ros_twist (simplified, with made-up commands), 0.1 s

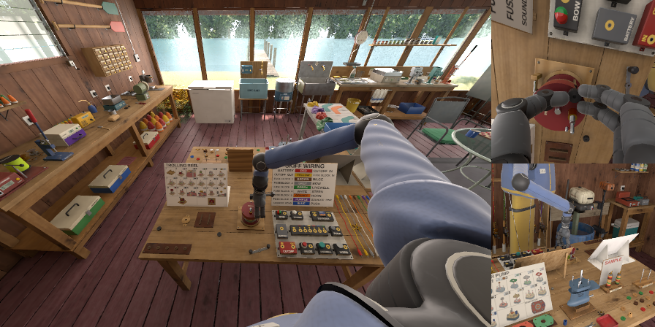R 636 -313 106, 0 0 -100, -96 29 0, 13, tips 0 -18 158, 15 17 160, -15 17 160. Base. Camera 137 -39 934, 72 -28 -63, -37 -93 0

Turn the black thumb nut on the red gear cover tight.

twist: {linear: {x: -0.007, y: 0.009, z: 0.009}, angular: {x: 0.03, y: 0.01, z: -1.75}}
gripper: {position: 0.000}
thumb: {thumb_x: 0.000, thumb_y: -0.029, thumb_z: 0.021}
index: {index_x: 0.000, index_y: 0.029, index_z: 0.010}
middle: {middle_x: 0.000, middle_y: 0.030, middle_z: 0.012}
cmd_vel: {linear: {x: 0.000, y: 0.000}, angular: {z: 0.00}}
